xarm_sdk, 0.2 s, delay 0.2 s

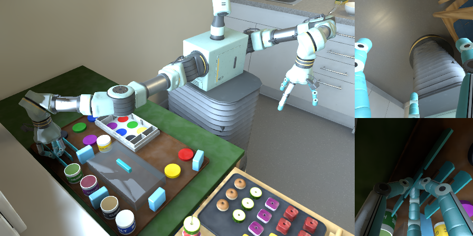R -27 -827 812, 1 -4 -100, -16 99 -4, 0, tips 0 -8 146, 5 5 146, -5 5 146. L 452 -12 946, 0 0 -100, 0 -100 0, 142, tips 0 82 147, 71 -41 147, -71 -41 147. Base. Camera 816 -891 1547, -60 48 -63, 64 77 -2
right.set_servo_cartesian([-27.5, -827.1, 812.2, -177.7, 0.1, -170.9])
right.set_gripper_position(0)
right.move_thumb(0.0, -8.5, 146.4)
right.move_index(5.3, 4.6, 145.8)
right.move_middle(-5.3, 4.6, 145.7)
left.set_servo_cartesian([452.1, -11.7, 945.8, -179.9, 0.1, 0.0])
left.set_gripper_position(850)
left.move_thumb(0.0, 82.0, 146.6)
left.move_index(71.1, -41.0, 146.5)
left.move_middle(-71.1, -41.0, 146.5)
base.move(0.0, 0.0, 0.0)

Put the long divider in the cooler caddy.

right.set_servo_cartesian([-27.3, -825.8, 862.0, -177.7, 0.1, -170.9])
right.set_gripper_position(127)
right.move_thumb(0.0, 13.1, 132.7)
right.move_index(-19.2, -11.1, 125.3)
right.move_middle(18.0, -10.2, 125.5)
left.set_servo_cartesian([452.3, -11.6, 945.7, -180.0, 0.1, 0.0])
base.move(-0.1, 0.0, 0.0)
